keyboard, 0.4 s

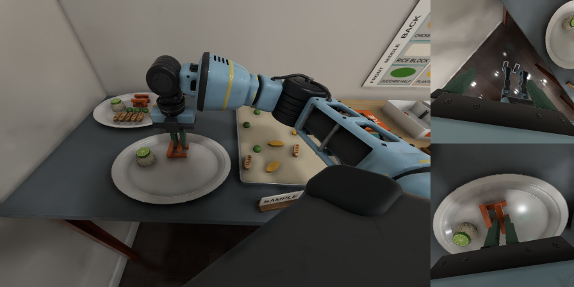R -110 363 364, 0 100 0, 100 0 -5, 13. L -353 115 2, 1 100 0, 85 0 53, 110. Base. Head -32 45. Camera 425, 0 71 70, 100 0 0

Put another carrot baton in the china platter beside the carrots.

R> a2 f1 s1 x2
